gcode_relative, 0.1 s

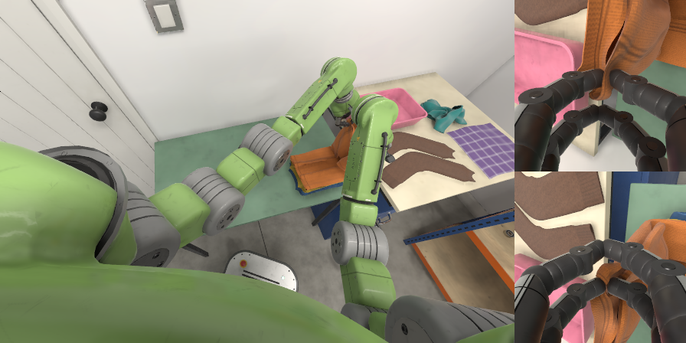R 581 -246 1026, 31 -43 -85, -49 69 -53, 0, tips 18 -1 147, 18 8 148, -18 13 145, -18 -3 145. L 713 -151 1025, 32 -43 -85, -49 69 -53, 0, tips 19 13 146, 18 -3 146, -18 -6 147, -18 3 147. Base. Camera 98 19 1567, 46 15 -87, 30 -95 0

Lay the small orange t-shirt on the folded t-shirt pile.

T1 G91 G1 X-3.8 Y5.9 Z-4.6 A0.1 B0.0 C-0.5 S0.0
T2 G91 G1 X-4.2 Y5.3 Z-4.4 A0.1 B0.0 C-0.5 S0.0
